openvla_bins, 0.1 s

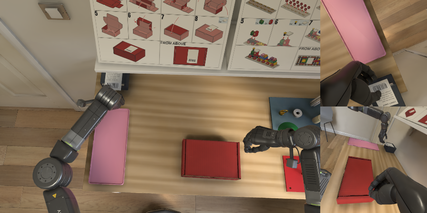R 336 163 990, -14 54 83, -88 -45 15, 0, tips 15 44 124, 21 54 126, 4 50 125, -13 51 122, -28 53 109. L -217 -65 1132, -18 -60 78, -12 -77 -62, 28, tips 15 -25 125, 21 -68 125, 4 -69 125, -13 -69 122, -28 -71 109. Base. Camera 1163, -1 -33 -94

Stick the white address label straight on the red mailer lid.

128 128 128 128 128 128 1 128 128 128 128 128 128 128 128 128 128 128 128 128 128 128 129 127 136 128 128 128 74 128 128 128 128 128 128 128 128 128 128 128 128 128 128 128 128 128 128
